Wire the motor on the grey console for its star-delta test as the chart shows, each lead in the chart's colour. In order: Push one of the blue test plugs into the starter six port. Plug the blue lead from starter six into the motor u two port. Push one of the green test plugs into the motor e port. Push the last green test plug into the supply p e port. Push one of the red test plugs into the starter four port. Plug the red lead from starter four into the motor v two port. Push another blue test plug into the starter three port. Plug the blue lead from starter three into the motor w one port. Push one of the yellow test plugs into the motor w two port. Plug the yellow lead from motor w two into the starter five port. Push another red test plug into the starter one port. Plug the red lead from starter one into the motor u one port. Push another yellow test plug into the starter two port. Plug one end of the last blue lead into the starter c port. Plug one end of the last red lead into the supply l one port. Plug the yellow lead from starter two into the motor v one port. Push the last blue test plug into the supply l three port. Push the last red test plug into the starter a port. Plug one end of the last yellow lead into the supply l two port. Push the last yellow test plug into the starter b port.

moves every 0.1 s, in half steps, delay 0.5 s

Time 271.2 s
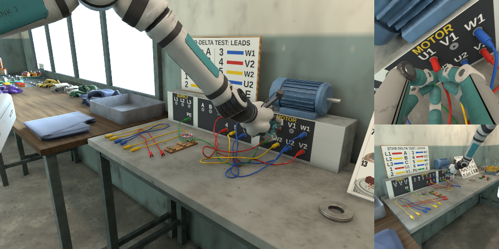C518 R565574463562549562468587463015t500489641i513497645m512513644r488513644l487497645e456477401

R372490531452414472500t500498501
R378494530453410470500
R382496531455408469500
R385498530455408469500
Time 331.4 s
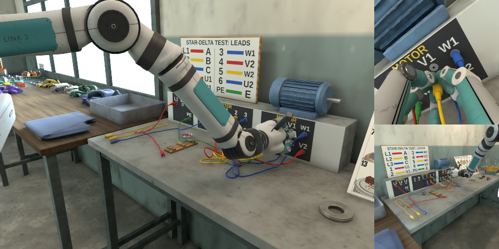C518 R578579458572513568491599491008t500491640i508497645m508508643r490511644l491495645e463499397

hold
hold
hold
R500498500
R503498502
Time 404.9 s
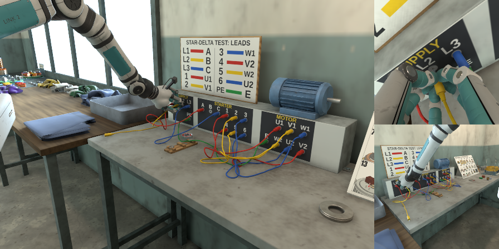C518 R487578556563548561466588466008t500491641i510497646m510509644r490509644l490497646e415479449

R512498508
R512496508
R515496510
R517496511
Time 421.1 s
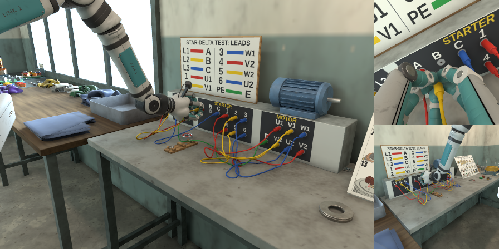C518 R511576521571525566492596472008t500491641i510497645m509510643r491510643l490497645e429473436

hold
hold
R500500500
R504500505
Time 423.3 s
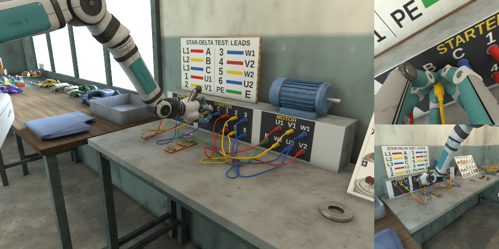C518 R519579527572524565492596473007t500492641i510497645m509510643r491509643l490497645e433484438

hold
hold
R498498499t500511492i471509477m483480481r516481482l529509477
R497498498t500506497i478507485m488486489r512487489l522507485
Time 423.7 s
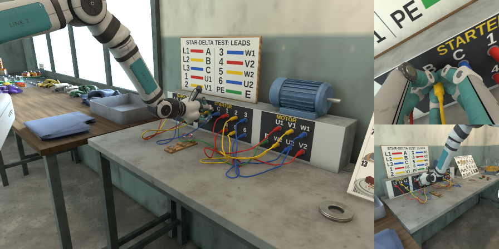C518 R520579527572524565492596473007t500492641i510497645m509510643r491510643l490497645e433484438

Rt500502499i484505490m491491493r509491493l516505490
R495498497t500499501i487504493m493494496r506495496l513504493
R493498493t500498501i490503494m495496497r505496497l510503494
R491498489t500498502i492503496m496497498r504498499l509503496
R486496485502498501500t500497502i493503496m497498499r503499499l508503496
R482496483i494503497m497499499r503499499l507503497
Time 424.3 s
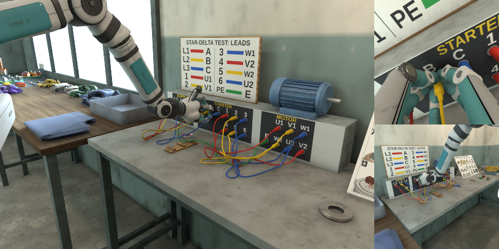C518 R520579527572524565492596473008t500491641i510497645m509510644r491510643l490497645e433484438

R489498488m497499499r502499499l506503497
Rt500498501i494502497m497499499r502499499
Rt500498501i495502497m498499499r502500499l505502497
Rm498499499r501500499
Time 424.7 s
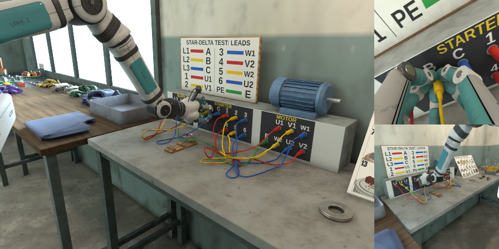C518 R519579527572524565492596473011t500489643i511496646m510510645r490510644l489496647e433483438

Rt500498502i495502498m498500499r501500500
R499498497
Rl504502498
Rm498499499r502499499l505502497
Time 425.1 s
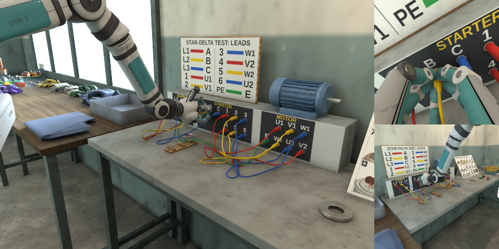C518 R517579525572524566492596474013t500487644i511496647m510512646r490512645l489496647e433482438

Rm498498499
hold
Rl505502498
Rt500507496i485505491m492490493r508491494l514505491
Rt500520487i469511475m482476479r518476480l531511475
R500496500t500531474i456515452m474466458r526466459l543515452
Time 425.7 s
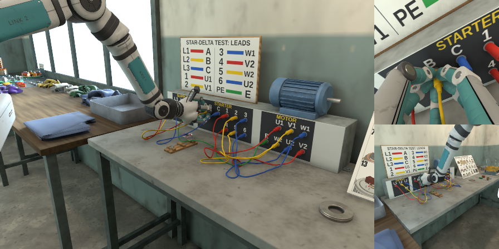C518 R517579525572524566492596474015t500485646i511496647m510512646r490513646l489496647e433482437

R503496502t500531471i454516443m472464450r527464451l546516443
R507498505m472465451
R509498508t500529474r527465452
R510498510t500528474
R512498511
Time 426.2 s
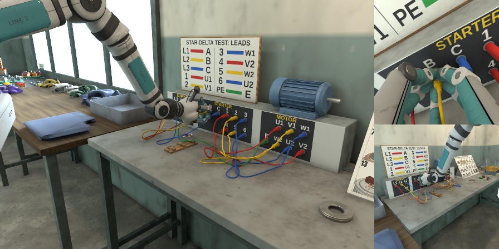C518 R517579525572524566492596474010t500489644i510496647m509510645r491510645l490496646e433482438

R515498513
R518498517
R519500518t500526476i455514446r529468453l545513446
R521502519m470468453
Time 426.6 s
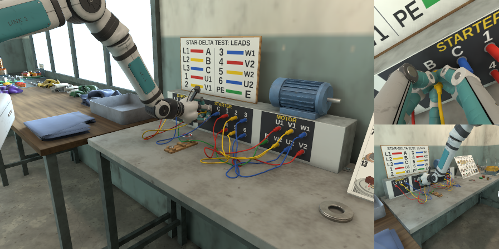C518 R518579526572524566492596474006t500492642i509497646m509509644r491509644l491497646e433483438

R522502520r529468454
R522502520
hold
Rt500491505i501500501m497506502r502505503l499500501
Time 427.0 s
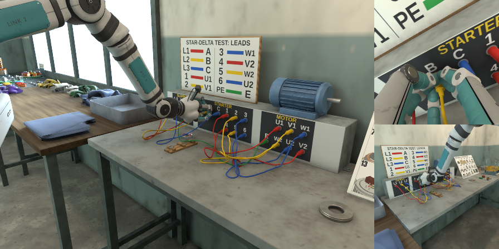C518 R519578526572524566492596474005t500494640i508498645m512506643r489506643l492499644e433483438

Rt500506496i479507485m484488488r515488488l520506485
R515504513i478508482m484485485r515485486l522508482
R504504501t500500499i491504492m491493493r509494493l509503492
R498504496t500486504i511497500m502508501r498509501l489497500
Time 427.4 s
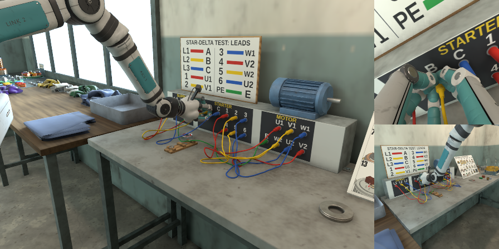C518 R519578527572524565492596473005t500494641i508497645m512506643r489506643l493498644e433484438

R496504495t500480505i520494502m507516503r492516503l480494502
R491500489m507518503l481495502
R479490478t500486503m505515502r495510502l485496502
R463482462t500490502m502511501l488499502
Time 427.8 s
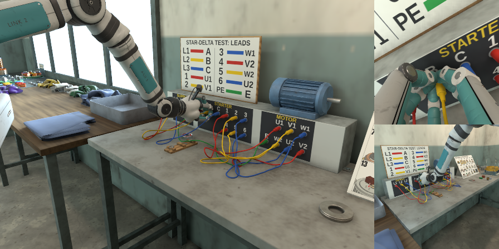C518 R520578527572524566492596474008t500491642i508497645m512507644r489507644l493497645e433484438

R445464443496500502500t500497501l496500501
R433444432490500508500t500501500i501500500r500501500
R429428427487500513500m500501500l502500500
R427422426485502514500m499496500
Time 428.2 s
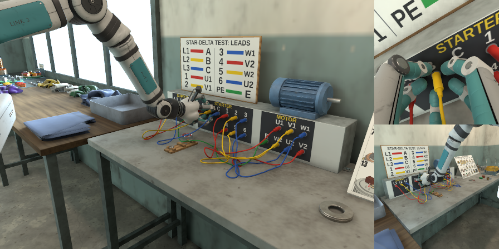C518 R518579526572524566492596474039t500473646i525491646m518521646r482521646l477491646e433483438

R427420426484502516500m499495500
R427418426485500514500
R430420428489500512500
R436430434493500510500
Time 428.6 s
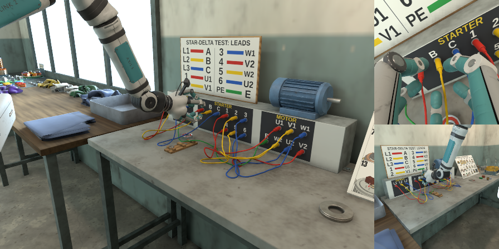C518 R505570514570530565489594469048t500469647i528490647m519529647r482524647l470491647e428468433

R449446451495500507500
R466462465498500503500
R485480483
hold
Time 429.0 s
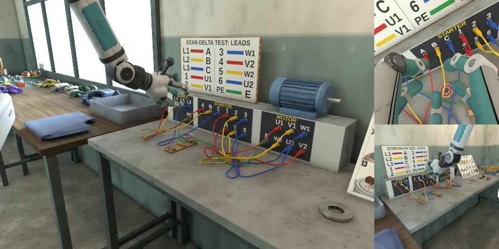C518 R489554498567543560479589460045t500470647i528490647m518525647r482524647l472491647e414444418

R501498498
hold
hold
hold
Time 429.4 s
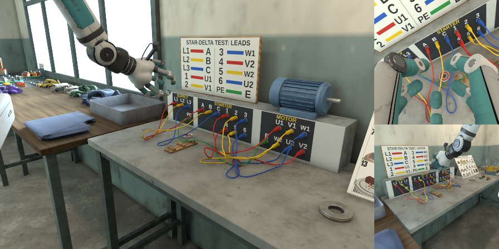C518 R480544488565548559475587457045t500470647i528490647m518525647r482524647l472491647e402432404

hold
hold
hold
hold
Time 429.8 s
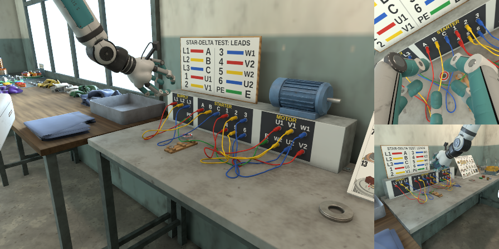C518 R480544488565548559475587457045t500470647i528490647m518525647r482524647l472491647e401432403

hold
hold
hold
hold
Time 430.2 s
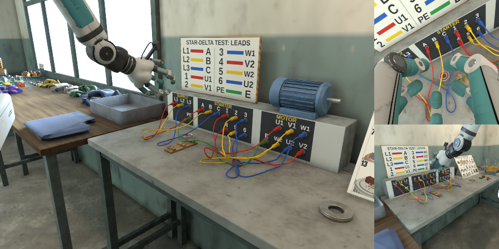C518 R480543488565548559475587457045t500470647i528490647m518525647r482524647l472491647e401432403

hold
hold
hold
hold
